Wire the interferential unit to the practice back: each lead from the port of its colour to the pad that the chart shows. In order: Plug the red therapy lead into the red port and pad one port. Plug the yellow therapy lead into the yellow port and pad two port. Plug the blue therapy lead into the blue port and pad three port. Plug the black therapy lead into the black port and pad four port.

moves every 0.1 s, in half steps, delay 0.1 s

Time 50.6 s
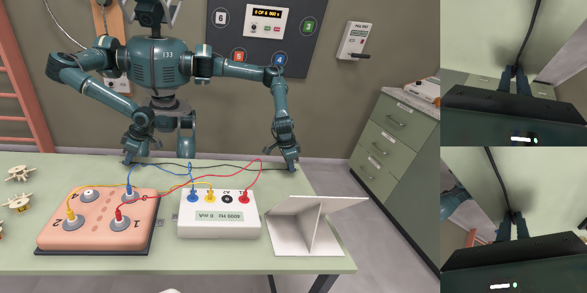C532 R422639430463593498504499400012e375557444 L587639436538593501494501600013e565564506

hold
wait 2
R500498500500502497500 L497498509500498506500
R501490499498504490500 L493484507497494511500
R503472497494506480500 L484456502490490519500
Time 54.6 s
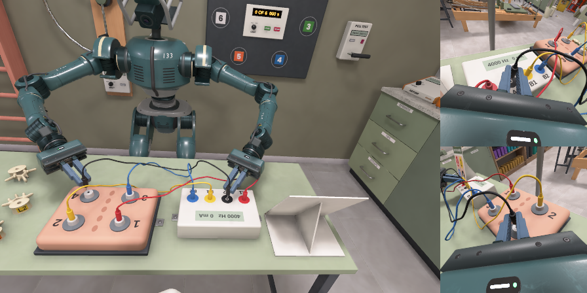C532 R416611372576537446442500418012e331584462 L516615375449538423416500555012e557580490

R503516500 L499516501
R504512499 L499514499
R501514499 L499514499
R499520501504500501500 L500518500
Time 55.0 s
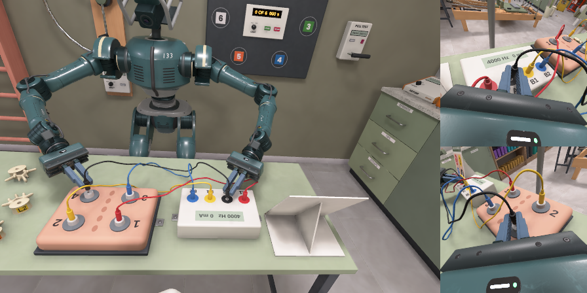C532 R417614372576537446442500418012e332586462 L516617376449538423416500555012e557581490

R499528501 L499526501503500500500
R500530503506500503500 L499530501506500500500e494502494
R499536504507500504500 L500536503508500500500e494502494
R499542504509498506500 L499542504510500501500e494504492
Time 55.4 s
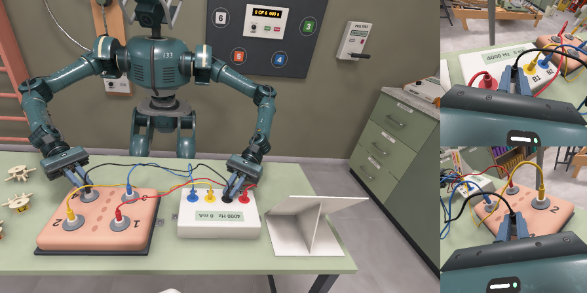C532 R417617371575538446442501419012e332587462 L516620375449538423416499554013e556582490

R500548506511498506500 L499548504511502500500e493510490
R500554506 L499556504514502497500
R500558506513498507500 L499558504
R500556506
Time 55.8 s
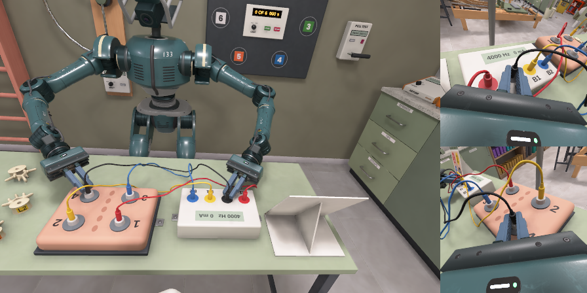C532 R417617371575537446441501419012e333588462 L516620376449537422416498554012e556583489

R500542506510498507500 L499544504510502496500
R500526503504498504500 L497530503507502496500
R500516503503498503500 L499518501504502496500
R501506501503498503500 L499510501503502497500
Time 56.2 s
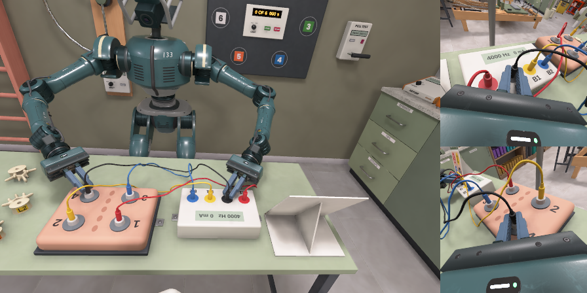C532 R417617372576537446442501419012e333588462 L516620376449537422416499554012e556583490

R501504501503498503500 L499508501
hold
hold
R501504501500500500511 L499508501501500499511
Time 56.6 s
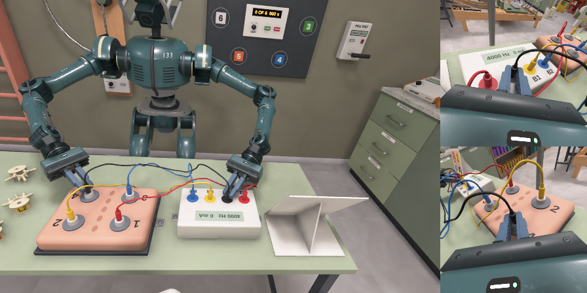C532 R417617372576538446442501419012e332588462 L516620376449537422416499555012e556583490

hold
hold
L499498499
hold
